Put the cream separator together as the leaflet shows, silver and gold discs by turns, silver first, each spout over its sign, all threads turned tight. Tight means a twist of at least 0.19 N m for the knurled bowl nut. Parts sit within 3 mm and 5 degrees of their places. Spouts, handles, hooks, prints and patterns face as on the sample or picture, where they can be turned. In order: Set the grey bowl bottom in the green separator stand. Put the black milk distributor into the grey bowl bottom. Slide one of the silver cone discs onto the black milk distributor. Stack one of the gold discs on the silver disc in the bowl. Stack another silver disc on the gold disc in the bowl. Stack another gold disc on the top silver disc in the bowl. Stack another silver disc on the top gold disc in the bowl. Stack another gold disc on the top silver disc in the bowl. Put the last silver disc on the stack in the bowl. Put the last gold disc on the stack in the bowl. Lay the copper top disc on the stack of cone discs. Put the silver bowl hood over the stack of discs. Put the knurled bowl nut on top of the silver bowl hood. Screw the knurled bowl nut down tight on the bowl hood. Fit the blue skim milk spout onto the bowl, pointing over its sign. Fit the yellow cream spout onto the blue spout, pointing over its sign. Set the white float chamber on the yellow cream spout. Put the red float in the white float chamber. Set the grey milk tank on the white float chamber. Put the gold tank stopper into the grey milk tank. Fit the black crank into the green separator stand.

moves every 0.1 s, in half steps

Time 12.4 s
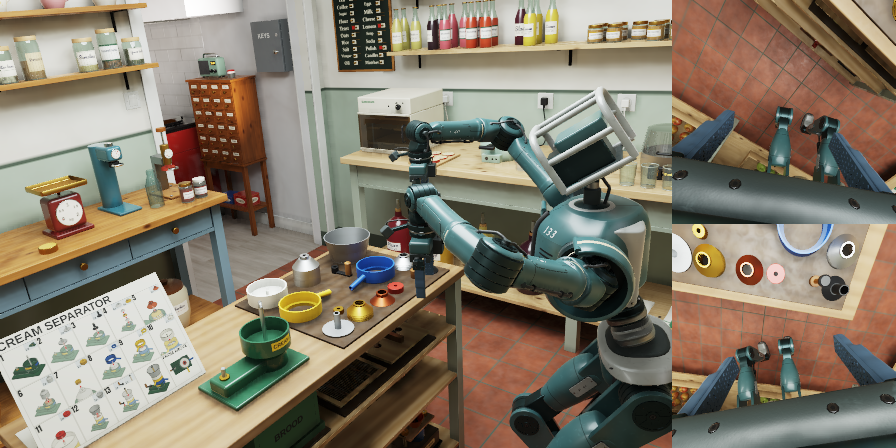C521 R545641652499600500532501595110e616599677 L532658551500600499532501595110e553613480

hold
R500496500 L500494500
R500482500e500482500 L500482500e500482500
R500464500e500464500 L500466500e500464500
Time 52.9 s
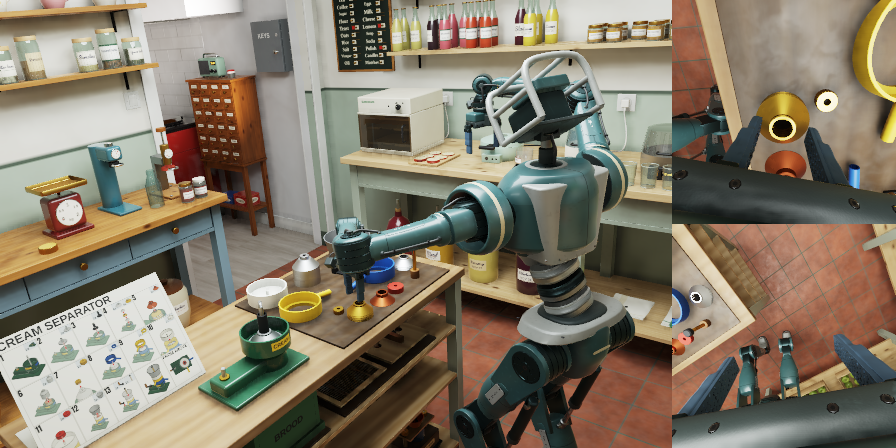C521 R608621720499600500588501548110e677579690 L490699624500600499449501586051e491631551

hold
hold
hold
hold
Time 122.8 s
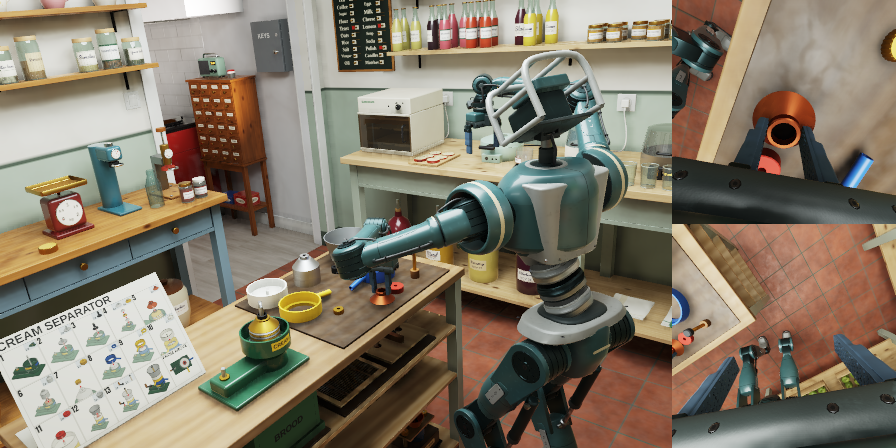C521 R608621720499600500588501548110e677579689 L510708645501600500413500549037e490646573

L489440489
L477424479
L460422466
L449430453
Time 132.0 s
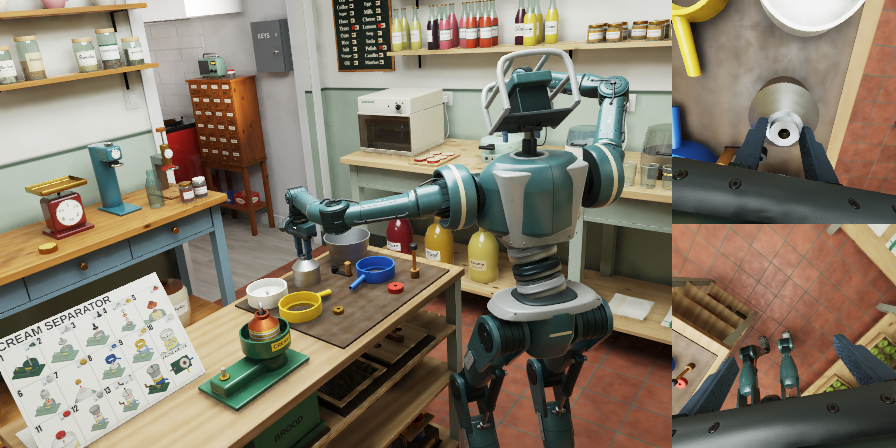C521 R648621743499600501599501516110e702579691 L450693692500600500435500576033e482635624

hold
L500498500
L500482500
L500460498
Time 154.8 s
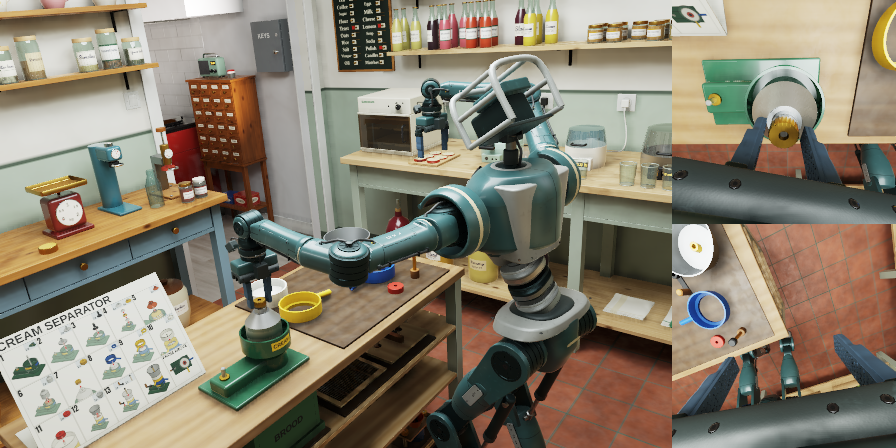C521 R566621724499600500578501563110e639580706 L429671572498600499582502557041e488627527

hold
hold
hold
L500500500500514500500
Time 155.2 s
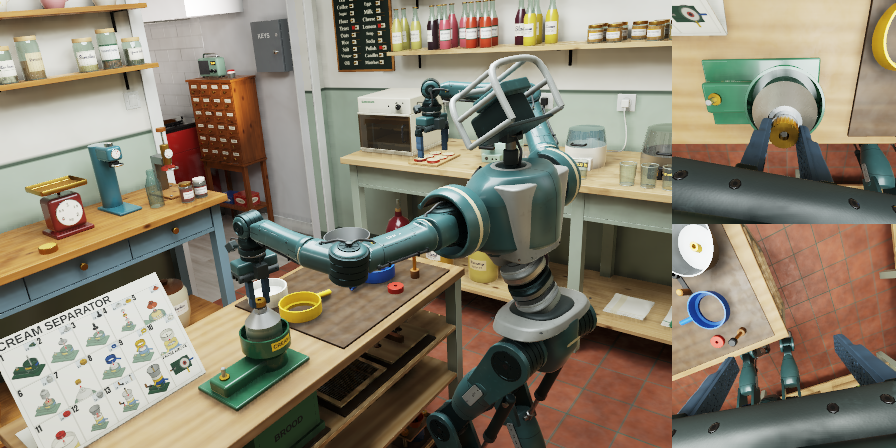C521 R566621724499600500578501563110e639580706 L429671572499600499583502556029e488627527

L500500500500536500500
L500500500498562500500
L500500500498588502500
L500500500498604502500
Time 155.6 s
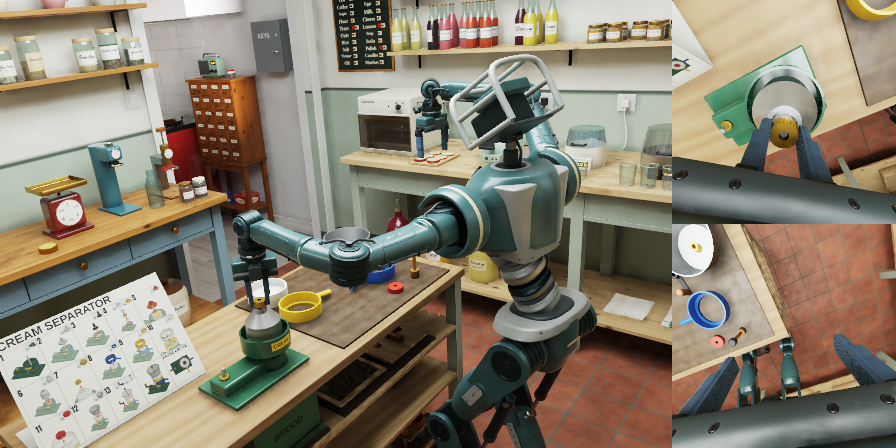C521 R566621724499600500578501563110e639580706 L429671572499600500600501507029e488627527

L500500500498610502500
L500500500498612502500
L500500500498612502500
L500500500498610502500
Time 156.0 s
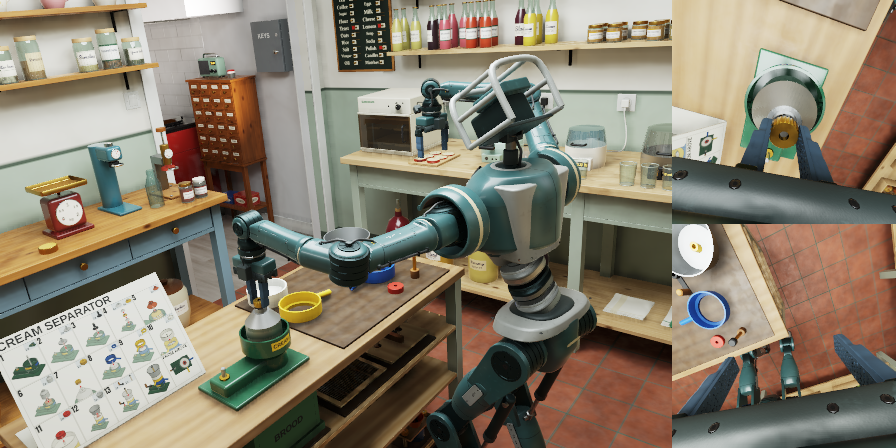C521 R566621724499600500578501563110e639580706 L429671572499600500572501431029e488627527

L500500500498610502500
L500500502498612502500
L500500502500612502500
L500500502500612502500
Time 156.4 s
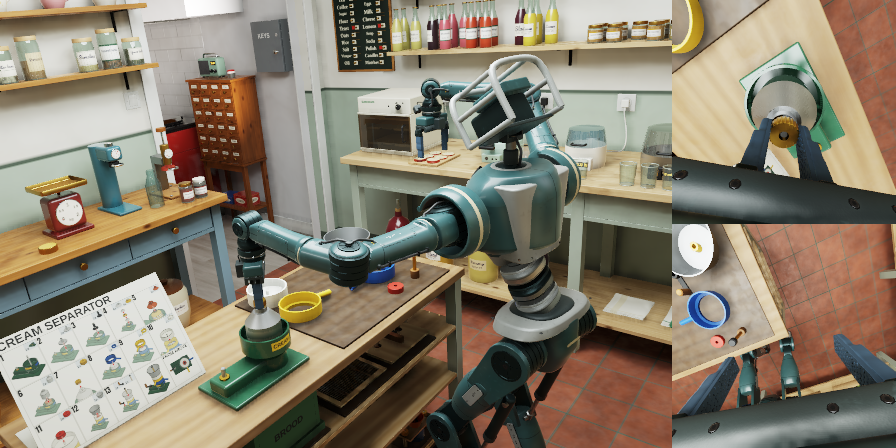C521 R566621724499600500578501563110e639580706 L429671572500600500498500400029e488627527

L500500500498610502500
L500500500500610502500
L500500500500612502500
L500500502498612502500
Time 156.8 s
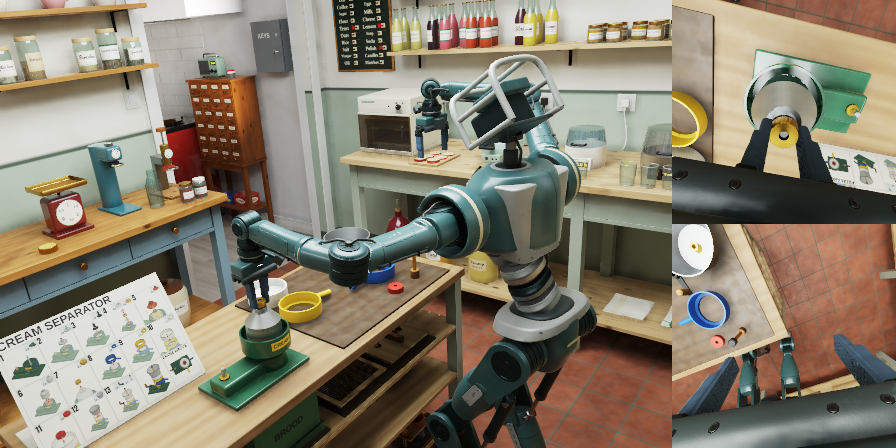C521 R566621724499600500578501563110e639580706 L429671572500600501425500434029e488627527

L500500502498610502500
L500500502498610502500
L500500500498612502500
L500500500500612502500
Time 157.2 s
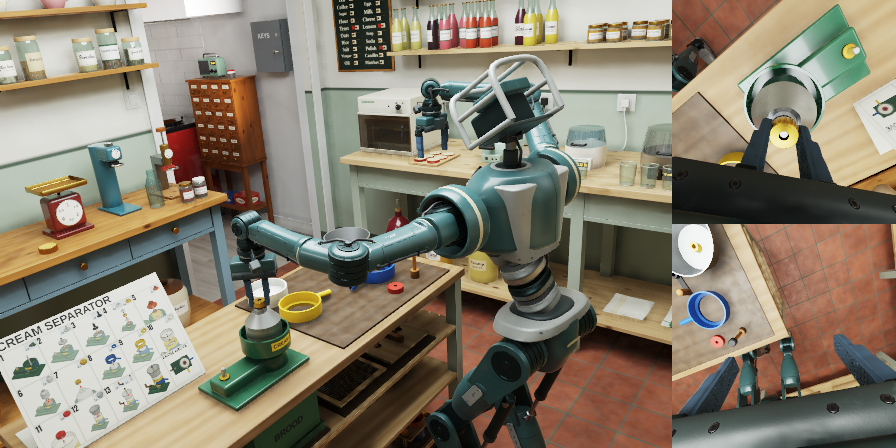C521 R566621724499600500578501563110e639580706 L429671572501600500400501500029e488627527

L500500500500612502500
L500500500498610502500
L500500500498610504500
L500500500500612502500
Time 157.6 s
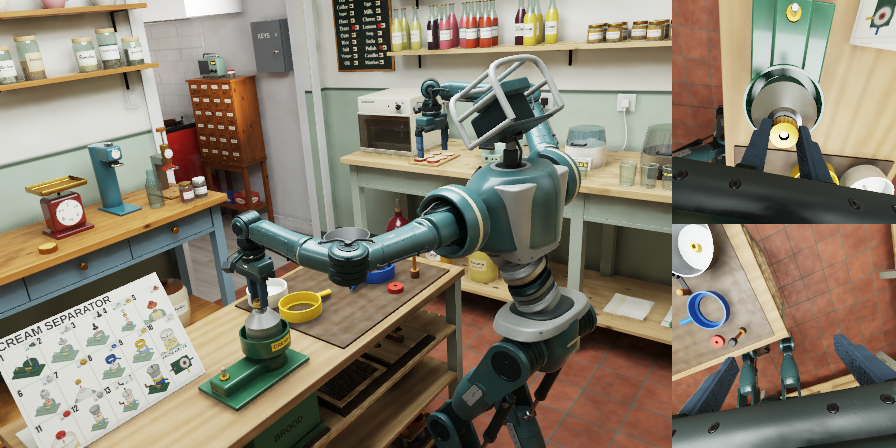C521 R566621724499600500578501563110e639580706 L429671572500600499441501581029e488627527

L500500500500612502500
L500500500498610502500
L500500500498610502500
L500500500498598502500
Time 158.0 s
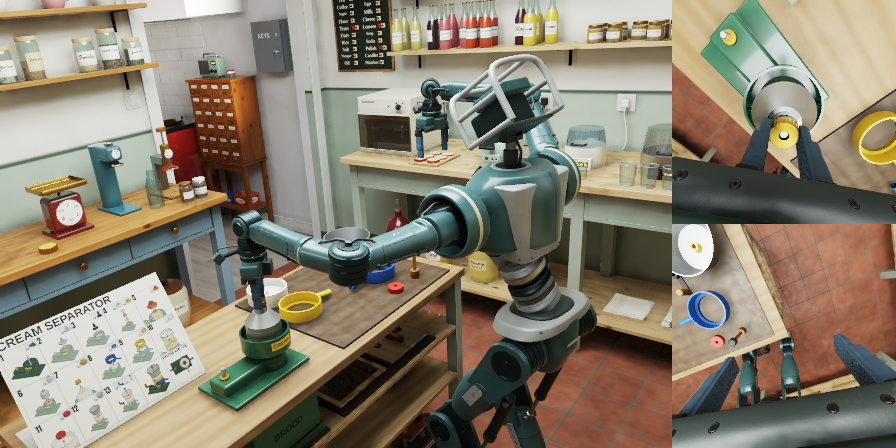C521 R566621724499600500578501563110e639580706 L429671572499600499518501598029e488627527

L500500500498578502500
L500500500498550502500
hold
hold
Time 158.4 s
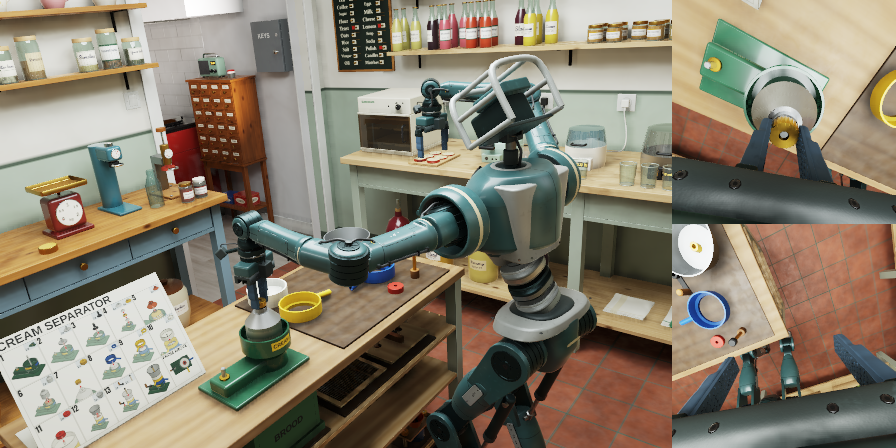C521 R566621724499600500578501563110e639580706 L429671572499600500546501589029e488627527

hold
L500500500498500500512
hold
hold
L500500500500500502500
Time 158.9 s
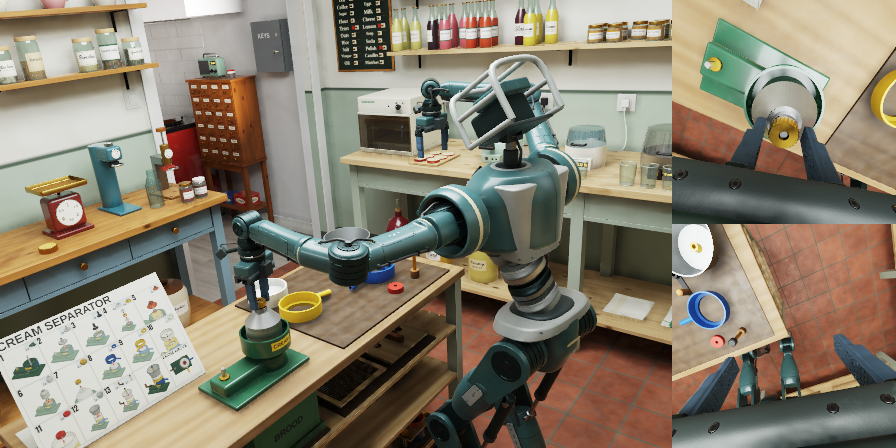C521 R566621724499600500578501563110e639580706 L429671572499600499547501589041e488627527

L500500500500488502500
L500500500500466500500
L500500500500438500500
L500500500502412500500
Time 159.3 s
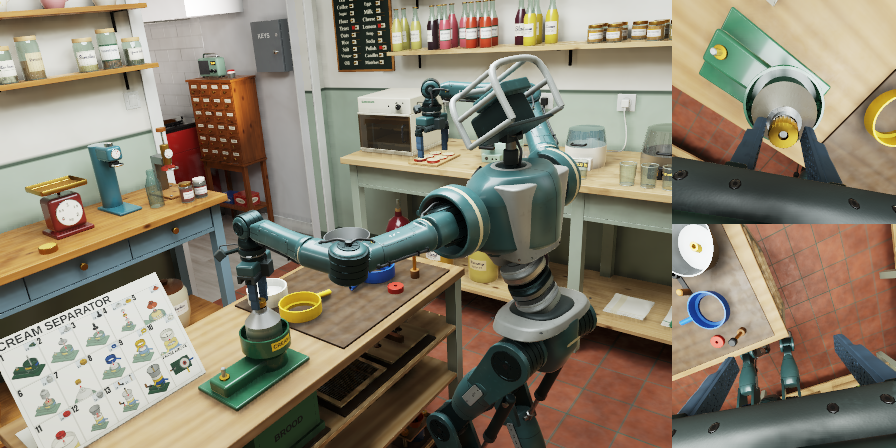C521 R566621724499600500578501563110e639580706 L429671572499600499523502597041e488627527

L500500500502396498500
L500500500502390498500
L500500500502388500500
L500500500502388500500
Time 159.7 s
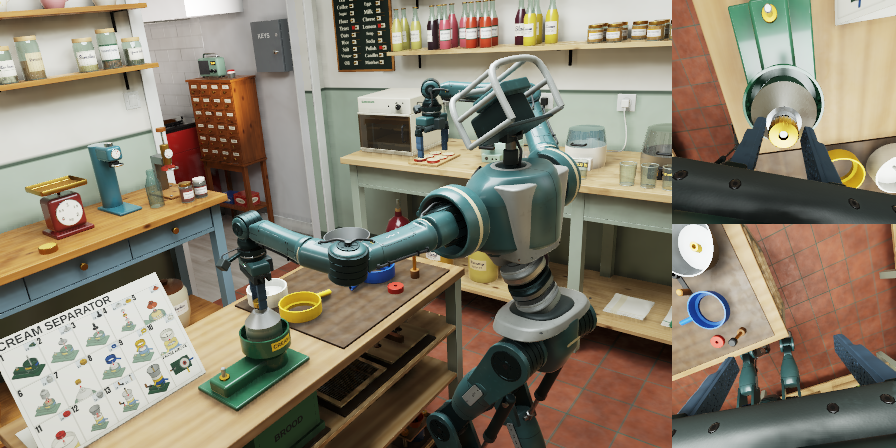C521 R566621724499600500578501563110e639580706 L429671572500600499446500584041e488627527

L502500500502390498500
L500500500500390498500
L500500500500390500500
L500500500502390500500
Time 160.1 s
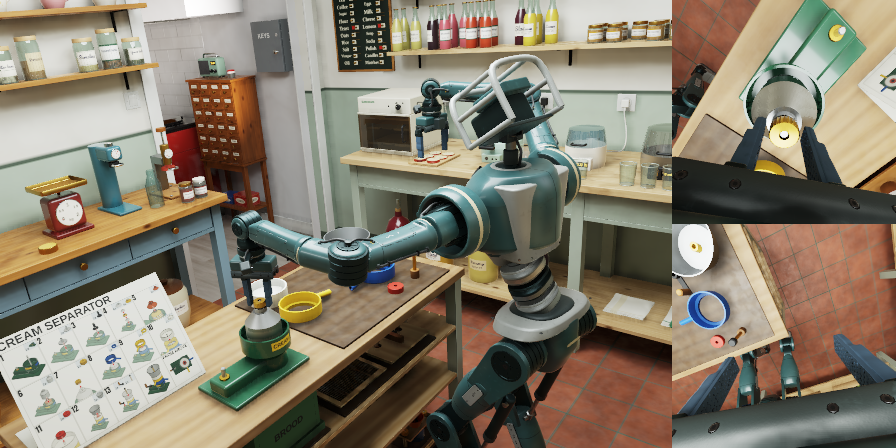C521 R566621724499600500578501563110e639580706 L429671572500600499402500518041e488627527

L500500500502388500500
L500500500500388500500
L500500500500390498500
L500500500502390498500
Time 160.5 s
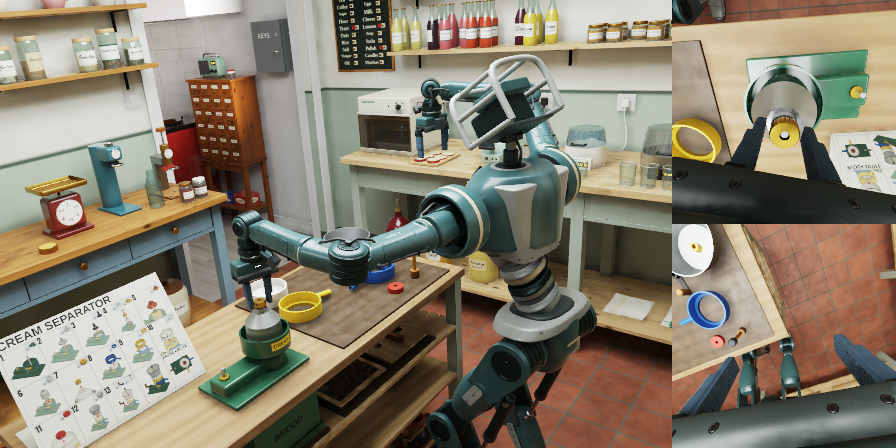C521 R566621724499600500578501563110e639580706 L429671572500600500415500448041e488627527

L500500500502390500500
L500500500502390500500
L500500500502388500500
L500500500500388500500
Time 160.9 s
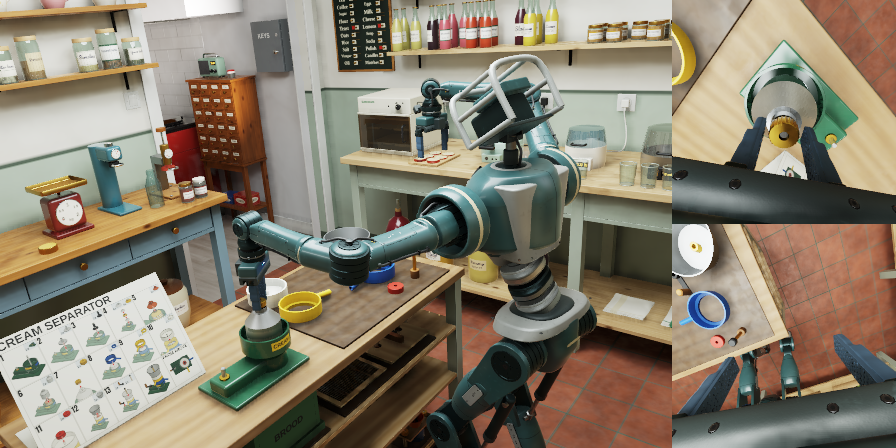C521 R566621724499600500578501563110e639580706 L429671572499600501491501400041e488626526

L500500502500390498500
L500500502502390498500
L500500500502390500500
L500500498502390500500
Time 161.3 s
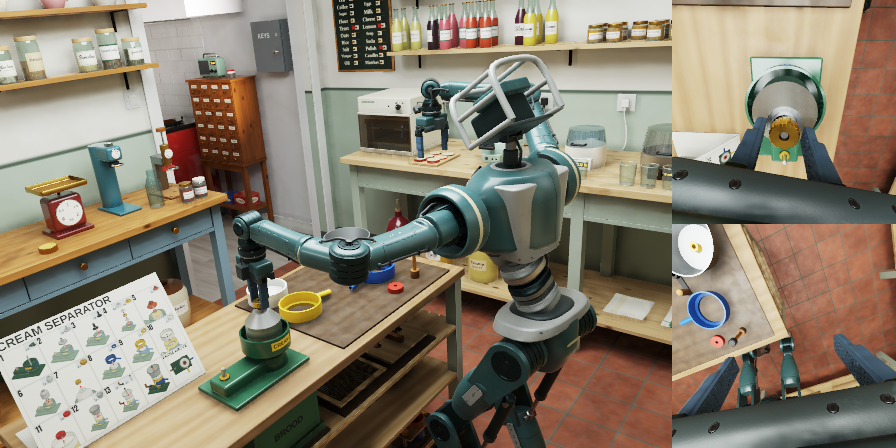C521 R566621724499600500578501563110e639580706 L429671572499600500567501426041e488626526

L500500500502388500500
L500500500500388498500
L500500500500390498500
L500500500502390500500
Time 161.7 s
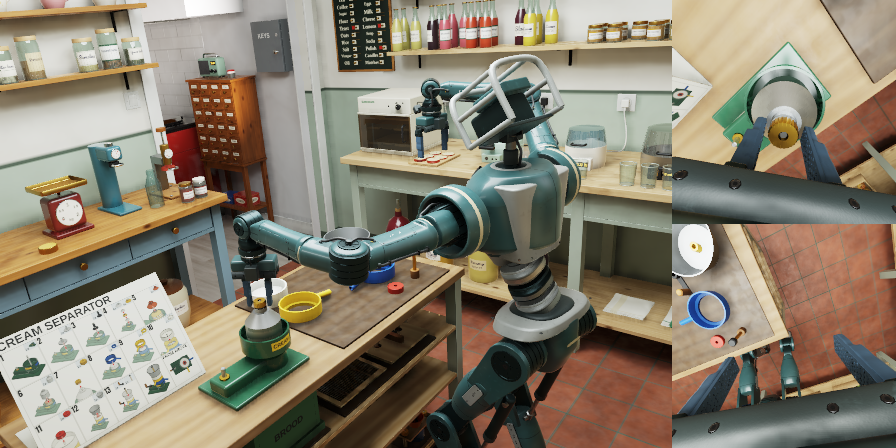C521 R566621724499600500578501563110e639580706 L429671572499600499600501500041e488626527

L500500500502402500500
L500500500502424500500
L500502500500452498500
L500500500500478498500
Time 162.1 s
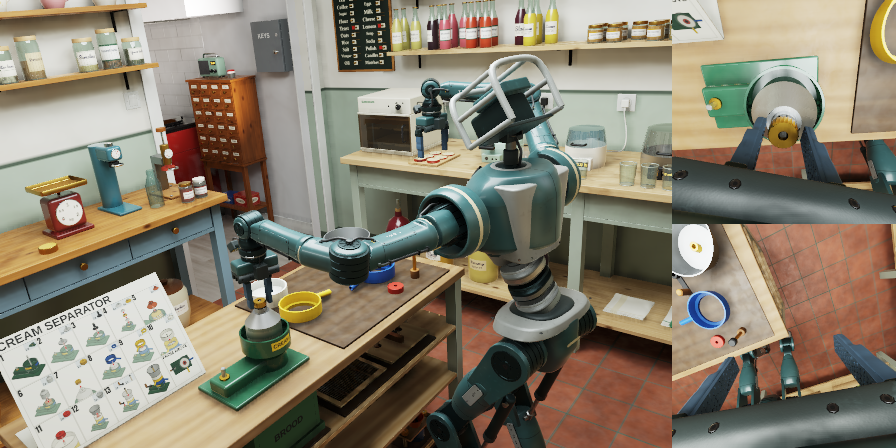C521 R566621724499600500578501563110e639580706 L429671572499600499584502554041e488626527

hold
hold
L500500500500502500480
hold
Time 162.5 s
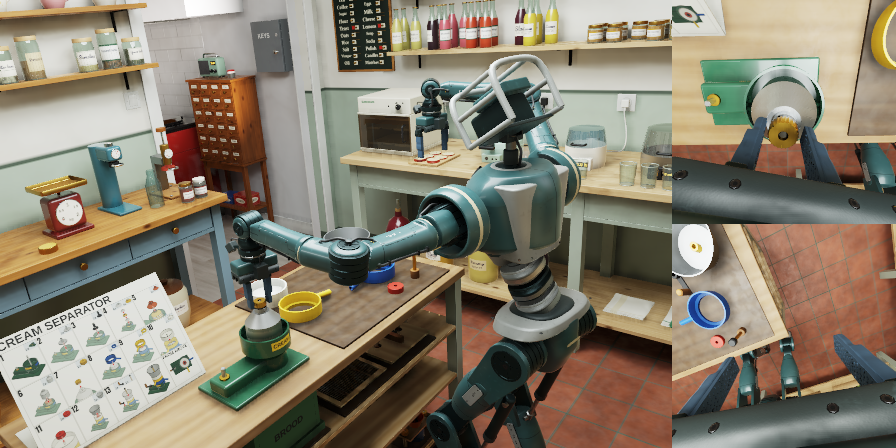C521 R566621724499600500578501563110e639580706 L429671572499600499583501556036e488626527

hold
L500500500500500500500
hold
hold
L500500500500512500500
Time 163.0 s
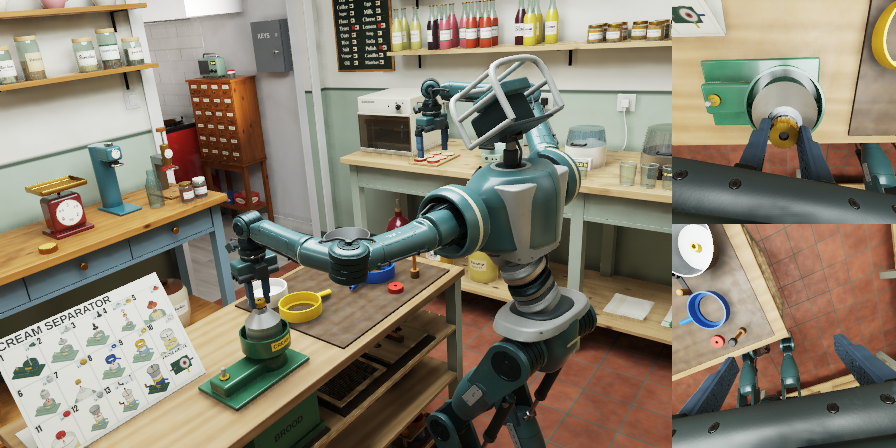C521 R566621724499600500578501563110e639580706 L429671572499600499583501555031e488626527

L500500500500534500500
L500500500500562502500
L500500500498588502500
L500500500498604502500
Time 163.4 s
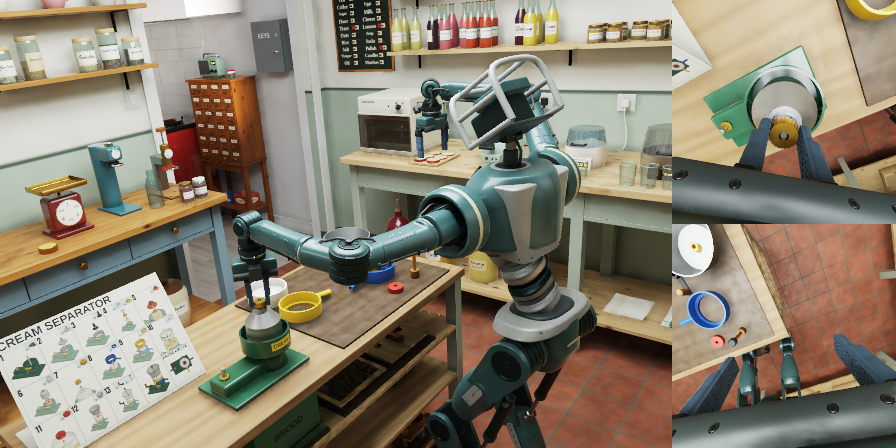C521 R566621724499600500578501563110e639580706 L429671572499600500600501506031e488626527

L500500500498610502500
L500500500498612502500
L500500500498612502500
L500500500500612502500
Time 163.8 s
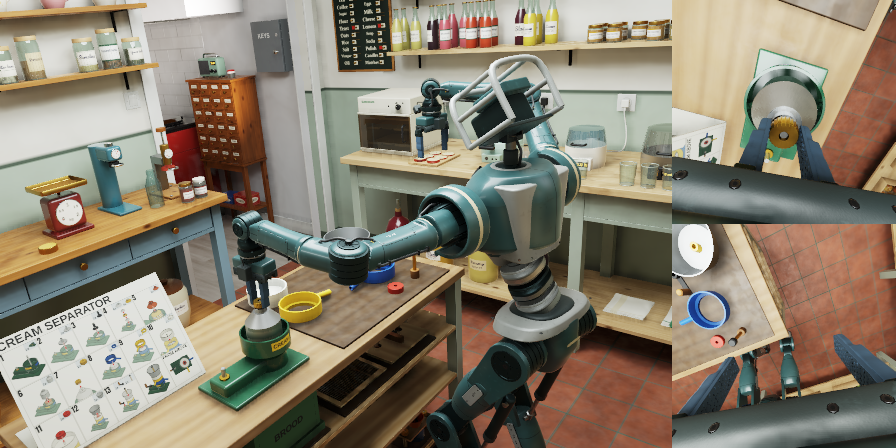C521 R566621724499600500578501563110e639580706 L429671572499600500579500438031e488626527

L500500500500610502500
L500500500500610502500
L500500500500612502500
L500500502500612502500
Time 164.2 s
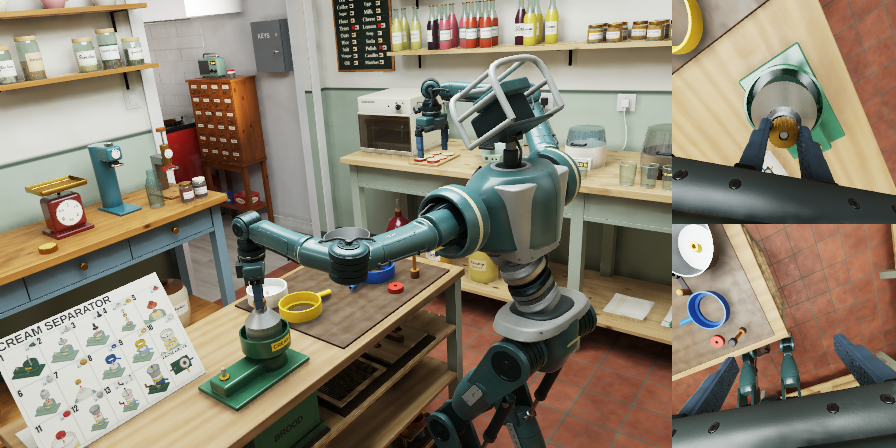C521 R566621724499600500578501563110e639580706 L429671572500600500497500400031e488626527

L500500502500610502500
L500500502500610502500
L500500502500612502500
L500500502500612500500
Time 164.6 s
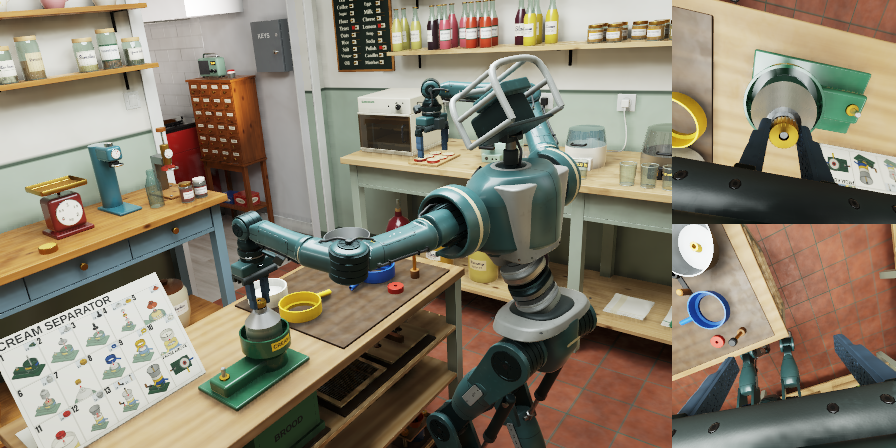C521 R566621724499600500578501563110e639580706 L429672572500600500424500435031e488626527

L500500502498612500500
L500500502498612502500
L500500502500610502500
L500500502500610502500
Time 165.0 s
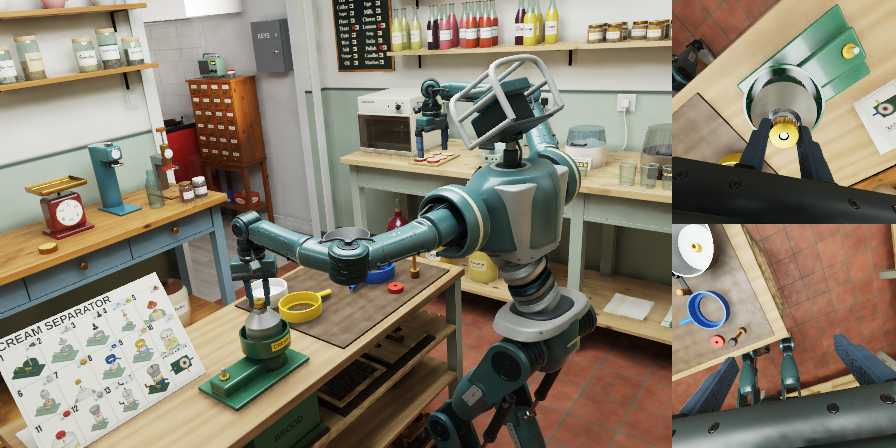C521 R566621724499600500578501563110e639580706 L429672572500600500401500511031e488626527

L502500502498612502500
L502500502498612502500
L502500502500612500500
L502500500500610500500
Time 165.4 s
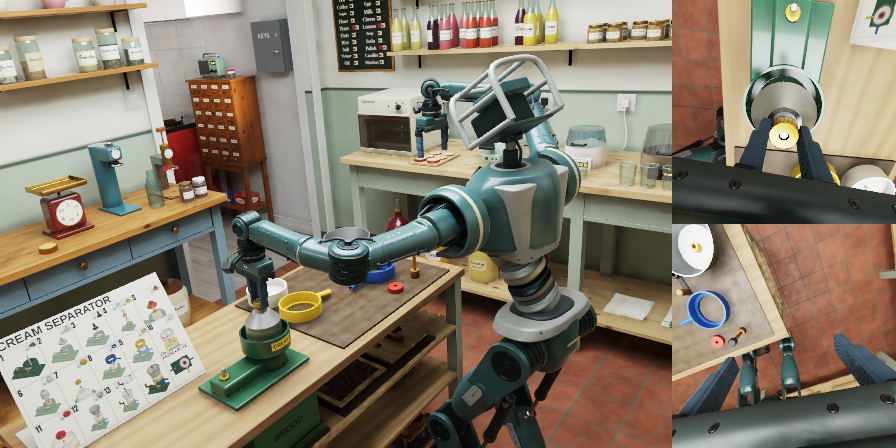C521 R566621724499600500578501563110e639580706 L429672572500600499441501581031e488626527

L502500500498610500500
L502500500498612500500
L502500500498612500500
L502500500498598500500
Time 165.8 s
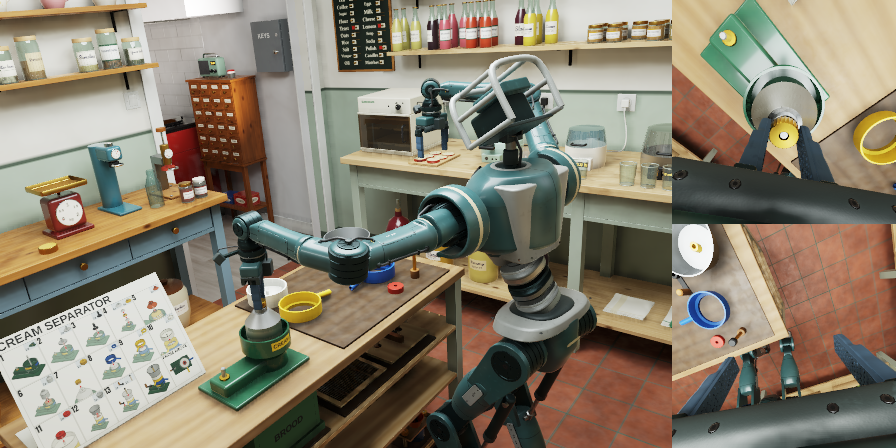C521 R566621724499600500578501563110e639580706 L429672572499600499510501600031e488626527

L500500500498576500500
L500500500498550500500
hold
hold
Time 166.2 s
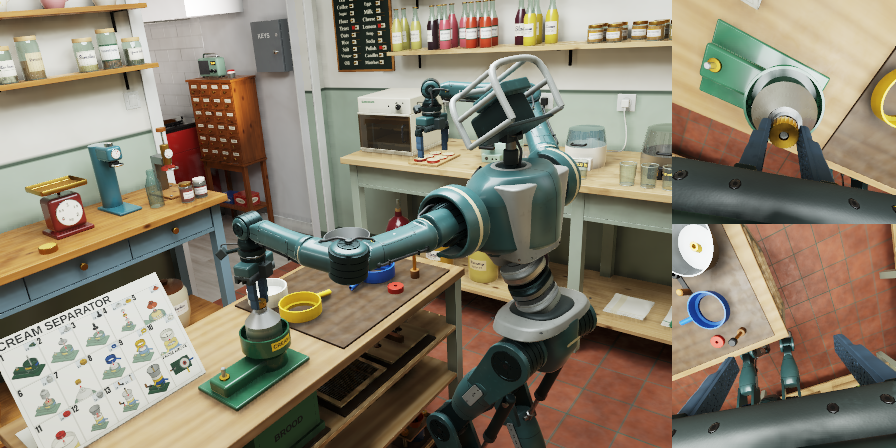C521 R566621724499600500578501563110e639580706 L429672572499600499547501588031e488626527

hold
L500500500500500500510
hold
hold
hold
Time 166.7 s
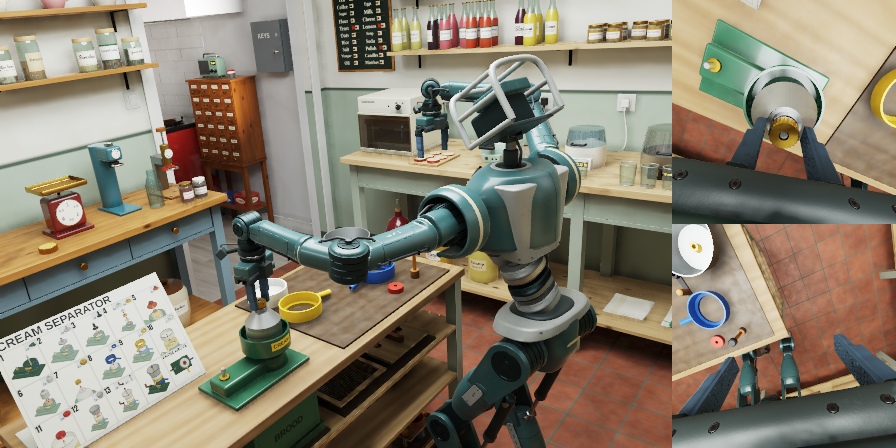C521 R566621724499600500578501563110e639580706 L429672572499600499547501588041e488626527

L500500500500488500500
L500500500500466500500
L502500500500438500500
L502500500500410500500
